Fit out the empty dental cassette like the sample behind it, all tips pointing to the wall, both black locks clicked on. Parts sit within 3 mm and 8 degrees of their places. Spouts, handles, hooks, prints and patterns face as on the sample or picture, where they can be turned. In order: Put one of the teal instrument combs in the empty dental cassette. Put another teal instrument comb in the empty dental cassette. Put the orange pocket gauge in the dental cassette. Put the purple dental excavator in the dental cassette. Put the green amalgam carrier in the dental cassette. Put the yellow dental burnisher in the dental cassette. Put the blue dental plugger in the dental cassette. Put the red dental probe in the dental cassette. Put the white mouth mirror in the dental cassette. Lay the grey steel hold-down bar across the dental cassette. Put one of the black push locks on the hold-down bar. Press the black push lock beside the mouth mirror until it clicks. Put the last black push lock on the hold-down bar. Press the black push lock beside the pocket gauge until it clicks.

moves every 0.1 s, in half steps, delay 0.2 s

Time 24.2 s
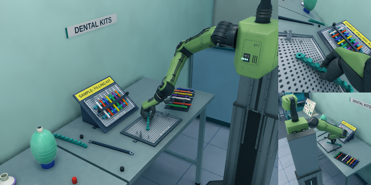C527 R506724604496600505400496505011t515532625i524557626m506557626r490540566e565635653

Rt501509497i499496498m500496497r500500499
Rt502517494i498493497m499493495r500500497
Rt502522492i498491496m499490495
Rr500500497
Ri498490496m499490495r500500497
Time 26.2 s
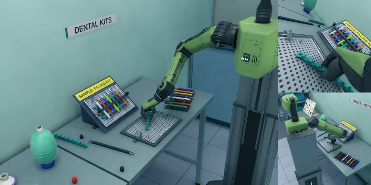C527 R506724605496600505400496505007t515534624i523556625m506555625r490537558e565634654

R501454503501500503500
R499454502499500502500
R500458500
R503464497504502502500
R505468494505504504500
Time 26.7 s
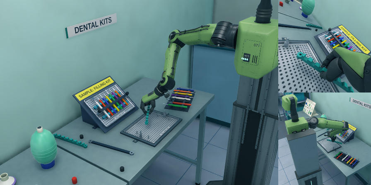C527 R505712605494600505400493505007t515534624i523556625m506555625r490537558e548614652

R502472486500512509500
R497476477494520513500
R495488472490528513500
R493498468490532508500
R490506460492538503500
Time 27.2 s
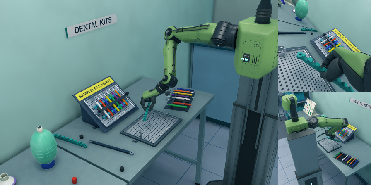C527 R505706600486599505403486519007t515534624i523556625m506555625r490537558e552620652

R486510454495542497500
R488510455497538492500
R492508465500528491500
R495504482501516494500
R498500495
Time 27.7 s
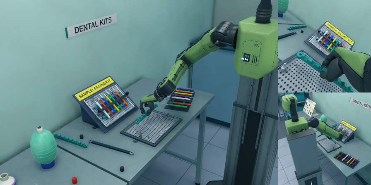C527 R503709590491599505414490550007t515534624i523556625m506555625r490537558e565652640

hold
hold
hold
B500500497
B500500493
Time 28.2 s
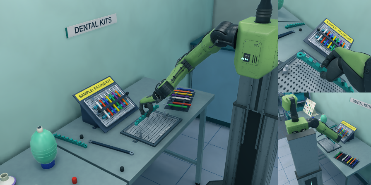C527 R503709589492600505415491552007t515534624i523556625m506555625r490537558e565654638

B500500491
hold
hold
hold
R501516498499500497500
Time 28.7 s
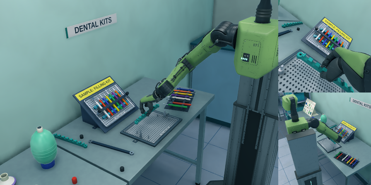C527 R503709592492600505416491554007t515534624i523556625m506555625r490537558e567654639

R500532500497500497500
R500542500496500494500
R500544500496498494500
R500538500495498496500
R500526500497500497500
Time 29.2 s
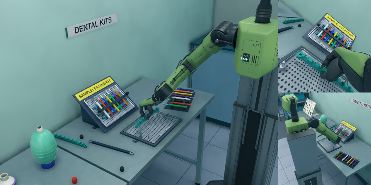C527 R503717591496600503416495553007t515534624i523556625m506555625r490537558e569657637

R500514500
hold
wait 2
R500500500
R499504502
R500506500498500499500
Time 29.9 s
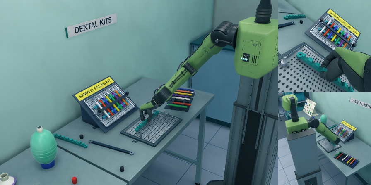C527 R503721591498600501415497553007t515534624i523556625m506555625r490537558e570659636

R500508500
R500508500
R500508500
R500506500
hold
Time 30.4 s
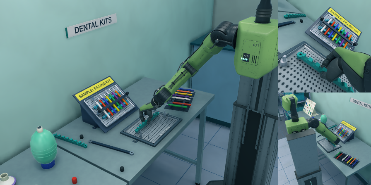C527 R503723592498600500415498553007t515534624i523556625m506555625r490537558e571659635

R500500500500500500500
hold
R500500500
R501506498
R501512498499500497500
R501512498
R500510500
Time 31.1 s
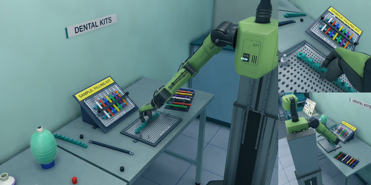C527 R503724591499600500415499553007t515534624i523556625m506555625r490537558e571660635

R500506500
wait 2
Rt501515495i499492497m500493496
Rt500505499i500497499m500497499
Rt500499500i500501500m500501500
Rt500498500i500502500m500502500
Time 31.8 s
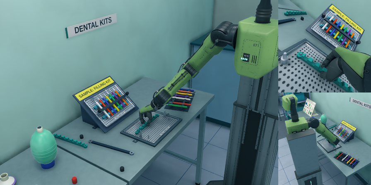C527 R503726591500600500415500553007t515533624i523556625m506556625r490537558e571660634

Rt500497500i500503500m500503500
Rt500496500i500504500m500504500
Rt500491500i500511500m500511500r500501504
Rt500495500m500510500
Rt500497500r500501504
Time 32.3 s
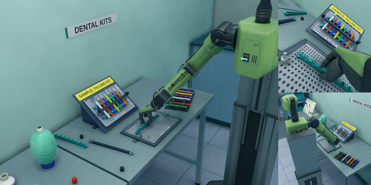C527 R503726591500600500415500553016t515529624i523561625m506560625r490537559e571660634

Rr500502504
hold
Ri501500500r500501503
hold
hold
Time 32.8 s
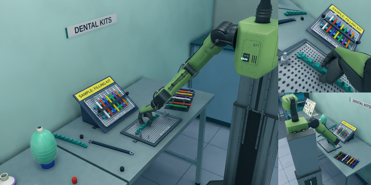C527 R503726591500600500415500553030t515524624i523569625m506569625r490540565e571660634

R500488500
R501474498503500503500
R501456498504500506500
R501440498505502509500
R493432492502510510500
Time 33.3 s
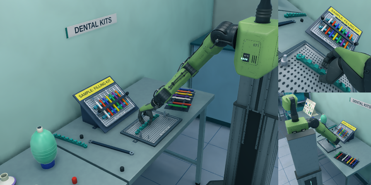C527 R503721591498600501415497553030t515524624i524569625m506569625r490540566e570659636

R482436483498522510500
R469460472493536506500
R460486466488546501500
R459500466486550498500
R460502466486552496500
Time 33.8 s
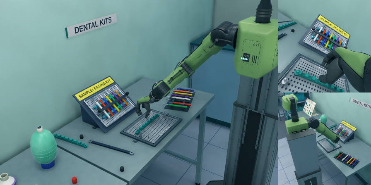C527 R497708586491600499431495572030t515524624i524569625m506569625r490540566e563660628

R461504469489552495500
R461504469490552493500
R462504467491552491500
R462506467493552490500
R463508465493550490500
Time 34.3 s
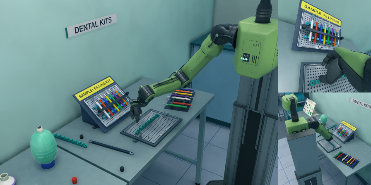C527 R486709577495600492473507596030t515524624i524569625m506569625r490540566e553664604

R461510465493546492500
R463510465494542495500
R468510468493534497500
R475508473495524497500
R482506481496516500500
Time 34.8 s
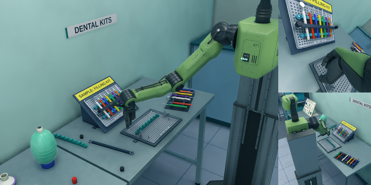C527 R477712567497599486513514598030t515524624i524569625m506569625r490540566e541655582

R491502491497508501500
hold
R501500503500500500500
R500500500
hold
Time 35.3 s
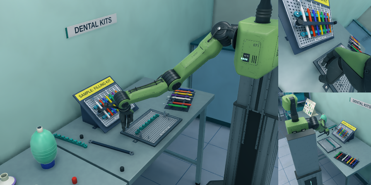C527 R474713565497599484520516597030t515524624i524569625m506569625r490540566e538651578

B501500499
B505500497
B514500494
B525500489
B536500485
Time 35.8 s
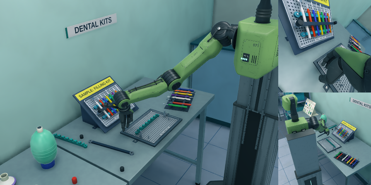C527 R473712565496599484521516596030t515524624i524569625m506569625r490540566e536651577

B546499480
B554499477
R499502502 B559499475
B564498474
B568498470
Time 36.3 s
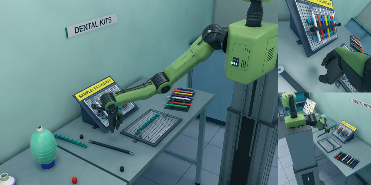C527 R455713559495599485528516595030t515524624i524569625m506569625r490540566e519651567

B569498471
B569498472
B568498472
B564498474
B558499476
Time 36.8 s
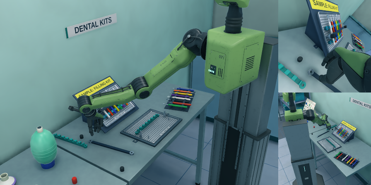C527 R429713555494599486538516591030t515524624i524569625m506569625r490540566e493651556

B551499479
B543499481
B534499484
R502498501 B524499490
B514500496
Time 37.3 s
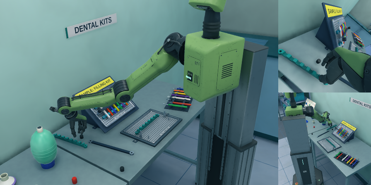C527 R409713554493599486545516588030t515524624i524569625m506569625r490540566e474651550

hold
hold
hold
hold
hold
